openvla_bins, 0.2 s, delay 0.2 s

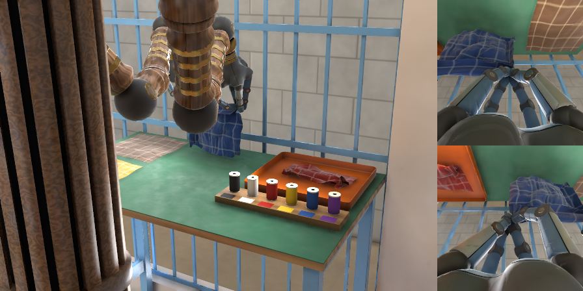R 69 -134 1677, 22 75 63, -28 -56 78, 0, tips 0 -8 183, 18 0 168, 3 4 181, -10 0 184. L -104 -165 1777, 23 74 63, -93 36 -8, 3, tips 0 8 179, 10 0 181, -1 -14 179, -10 -3 179. Base. Camera 618, -2 -94 -33

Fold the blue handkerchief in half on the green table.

133 116 133 130 128 128 0 128 128 128 128 128 128 128 128 128 128 128 128 133 115 134 132 129 125 0 128 128 128 128 128 128 128 128 128 128 128 128 128 128 128
